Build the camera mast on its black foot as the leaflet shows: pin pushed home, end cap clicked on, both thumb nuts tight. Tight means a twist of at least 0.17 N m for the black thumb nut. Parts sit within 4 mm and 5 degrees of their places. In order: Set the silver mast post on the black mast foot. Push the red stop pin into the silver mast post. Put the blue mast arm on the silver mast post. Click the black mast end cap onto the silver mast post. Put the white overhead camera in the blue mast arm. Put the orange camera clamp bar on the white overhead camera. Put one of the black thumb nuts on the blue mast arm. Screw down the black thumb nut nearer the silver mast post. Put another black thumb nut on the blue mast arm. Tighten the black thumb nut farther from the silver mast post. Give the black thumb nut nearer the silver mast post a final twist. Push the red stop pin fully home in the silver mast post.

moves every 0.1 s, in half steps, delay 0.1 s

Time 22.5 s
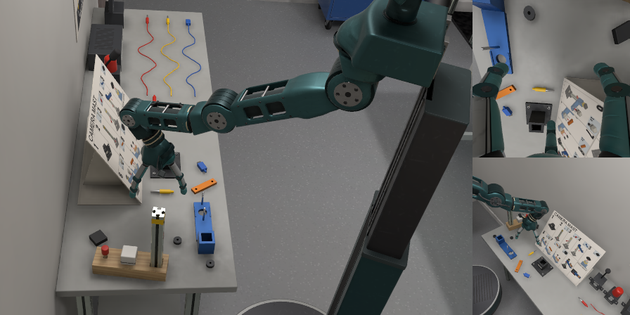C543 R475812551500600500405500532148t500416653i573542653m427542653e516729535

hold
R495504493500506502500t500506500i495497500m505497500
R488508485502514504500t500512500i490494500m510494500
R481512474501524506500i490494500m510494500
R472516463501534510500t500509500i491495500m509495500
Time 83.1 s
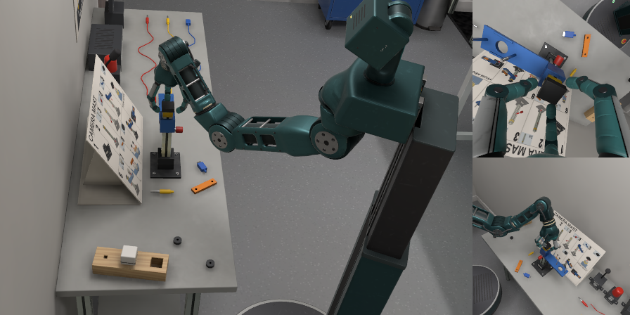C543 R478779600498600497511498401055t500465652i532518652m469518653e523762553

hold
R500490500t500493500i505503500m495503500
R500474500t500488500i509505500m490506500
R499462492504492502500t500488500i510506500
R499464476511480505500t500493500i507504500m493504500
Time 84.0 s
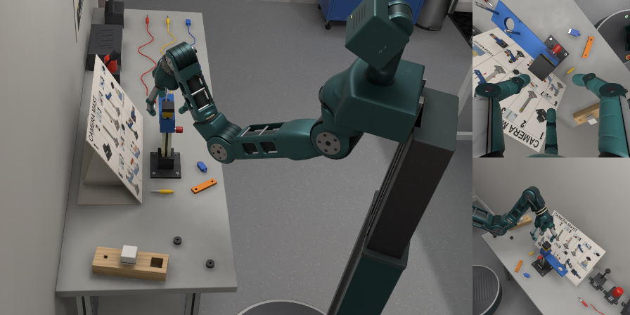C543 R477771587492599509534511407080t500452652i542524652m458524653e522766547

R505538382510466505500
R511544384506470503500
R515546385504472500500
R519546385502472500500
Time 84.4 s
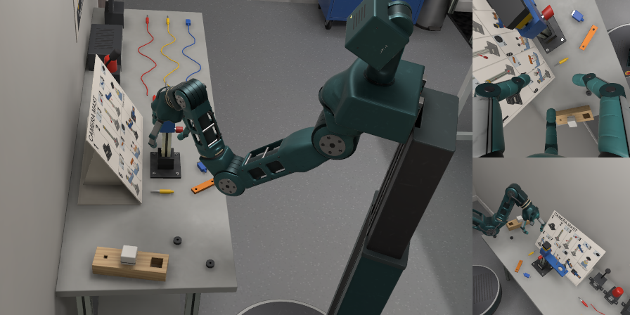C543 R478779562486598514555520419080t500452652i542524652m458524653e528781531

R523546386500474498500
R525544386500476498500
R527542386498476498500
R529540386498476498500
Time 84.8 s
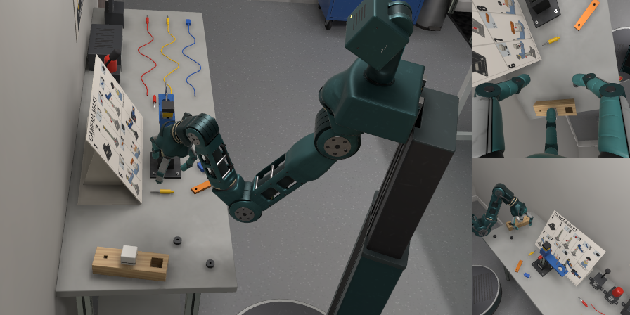C543 R483788538483598513569521431080t500452652i542524652m458524653e538791517

R531538387496476498500
R533536387496478496500
R534536387496478496500
R534536387496478496500
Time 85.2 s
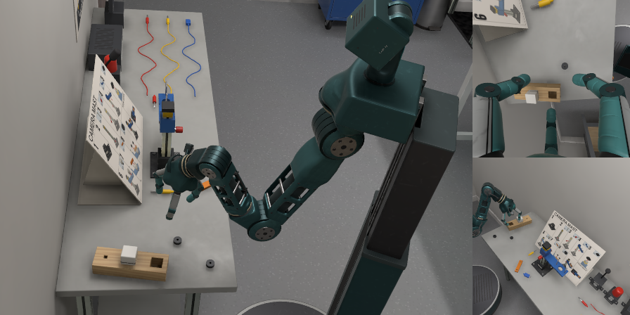C543 R490796514484598509580518443080t500452652i542524652m458524653e549796506

R536534387496478496500
R538532388496478496500
R538530388496478496500
R538530388496478496500
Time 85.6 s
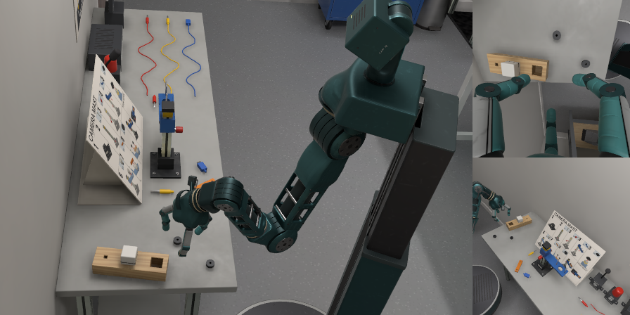C543 R498803490485599505589516457080t500452652i542524652m458524653e559799500

R540530388496480496500
R542528388496480496500
R544526388497480494500
R546522388497480494500
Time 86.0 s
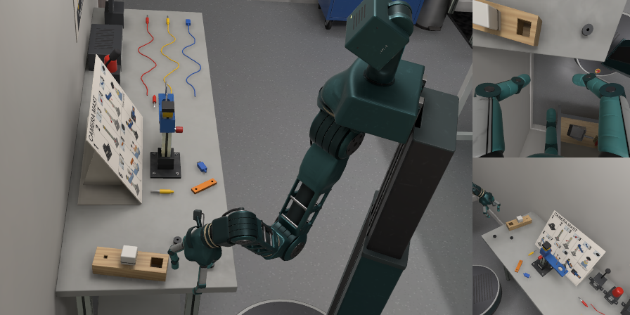C543 R507809467487599502595513470080t500452652i542524652m458524653e565800494

R546520388497480494500
R548518389497480494500
R550516391499482492500
R552512393499484492500
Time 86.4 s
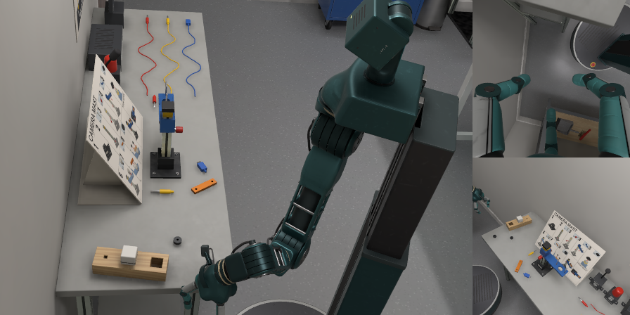C543 R517814443491600500598508484080t500452652i542524652m458524653e567798486

R549508401499486492500
R548502415499488492500
R542500430501490492500
R534500443501492494500
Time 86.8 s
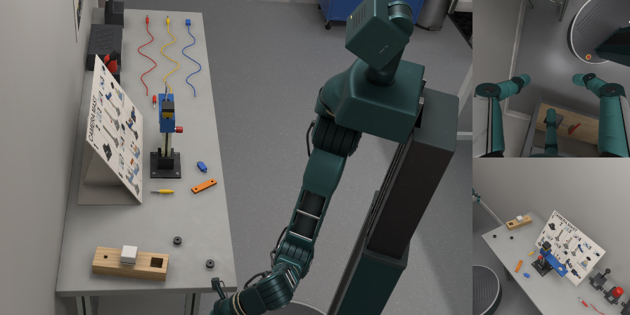C543 R528815424497600500600503494080t500452652i542524652m458524653e568794475

R522500464498494496500
R510498485
hold
hold
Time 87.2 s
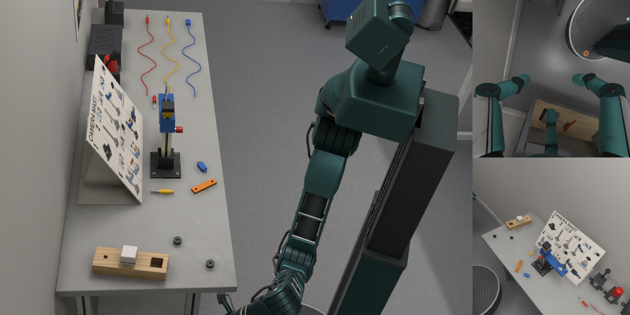C543 R532815417499600500600501497080t500452652i542524652m458524653e568792470

hold
B500500497
B500500490
B500500478
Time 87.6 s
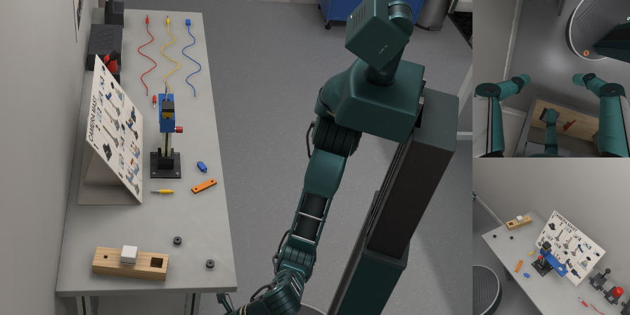C543 R531815417499600499600501497080t500452652i542524652m458524653e568792470

R498500502 B500500467
B500500457
B500500448
B500500439
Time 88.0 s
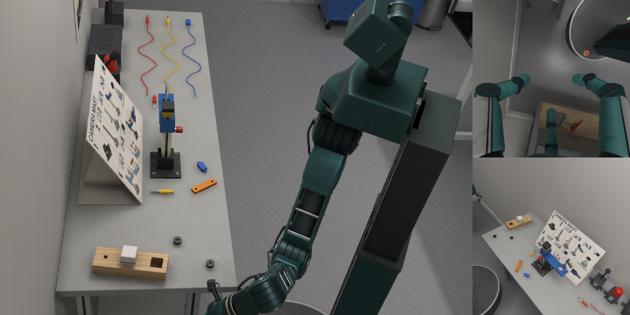C543 R523815425499600500599501487080t500452652i542524652m458524653e565792473

R500500500500502500500 B500500432
R500500502 B500500427
B500500422
B500500419
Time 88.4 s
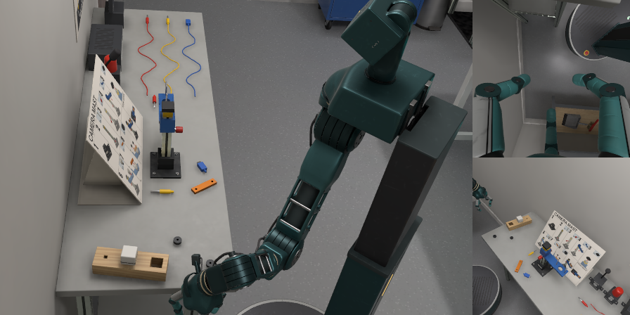C543 R508815443499600500594501466080t500452652i542524652m458524653e560792481

B500500417
B500500418
B500500419
B500500422
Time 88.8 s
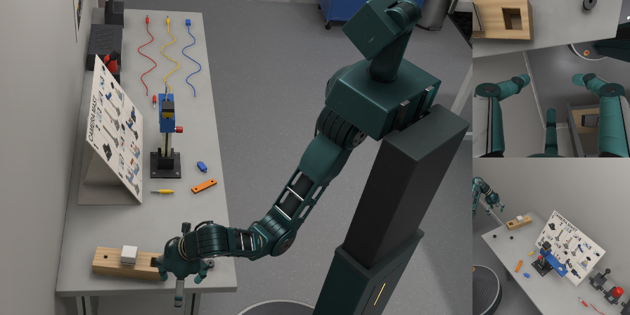C543 R496815467499600500583500445080t500452652i542524652m458524653e556792491

B500500426
B500500433
B500500440
B500500449
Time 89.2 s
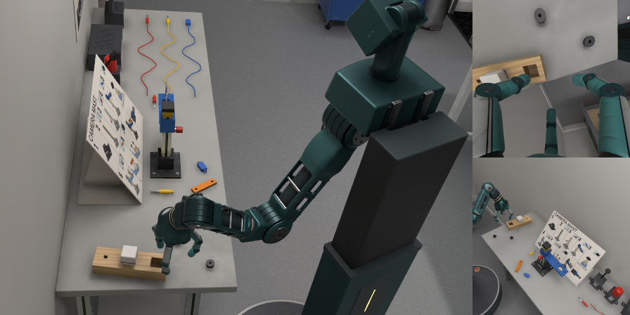C543 R491815489499600500570500429080t500452652i542524652m458524653e554792501

B500500458
R500500498 B500500468
B500500478
B500500489
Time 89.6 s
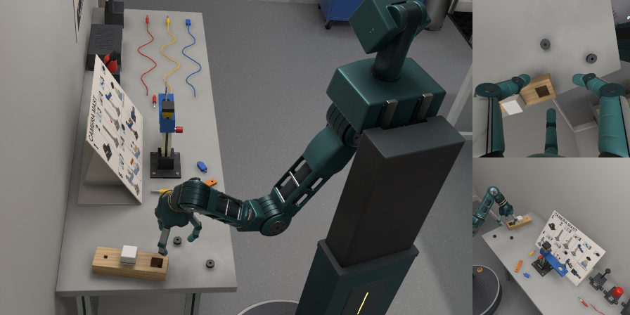C543 R490815502499600500561500421080t500452652i542524652m458524653e554792507

R498500498500498498500 B506500497
B518500500
R500500502500500500500 B534500501
B547500500
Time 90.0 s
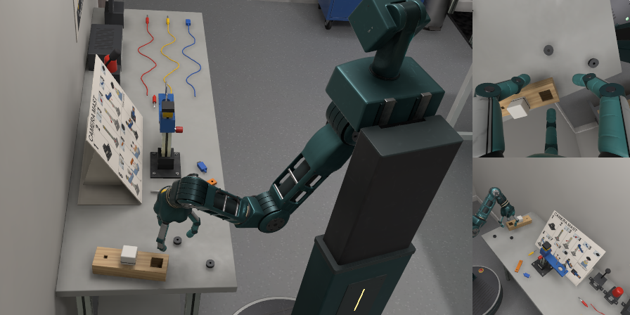C543 R489815506500600501561501421080t500452652i542524652m458524653e553792511

B555500500
B557500499
B554500500
R500498496 B545500500
